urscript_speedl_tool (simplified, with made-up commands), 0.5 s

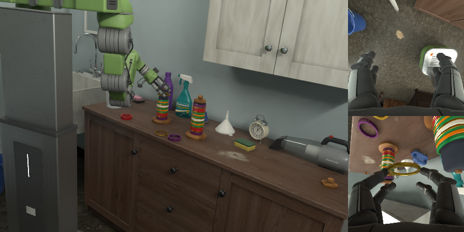R -6 425 1717, 76 65 8, -10 0 99, 66, tips 19 -44 147, 18 38 147, -18 32 146, -18 -32 146. L -727 588 1770, 0 100 0, 92 0 -39, 126, tips 18 74 147, 18 -74 147, -18 -74 147, -18 74 147. Base. Camera 646, 3 31 95, 100 -9 0

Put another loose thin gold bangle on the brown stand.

right: speedl(in_tool([-0.055, 0.185, -0.029, -0.20, 0.01, -0.14]), a=5)
right: rq_move(153)
right: set_thumb([0.000, 0.000, 0.000])
right: set_index([0.000, 0.000, 0.000])
right: set_middle([0.000, 0.000, 0.000])
right: set_ring([0.000, 0.000, 0.000])
left: speedl(in_tool([0.000, 0.000, 0.000, 0.00, 0.00, 0.00]), a=5)
left: rq_move(0)
left: set_thumb([0.000, 0.000, 0.000])
left: set_index([0.000, 0.000, 0.000])
left: set_middle([0.000, 0.000, 0.000])
left: set_ring([0.000, 0.000, 0.000])
set_base([0.000, 0.000, 0.000])
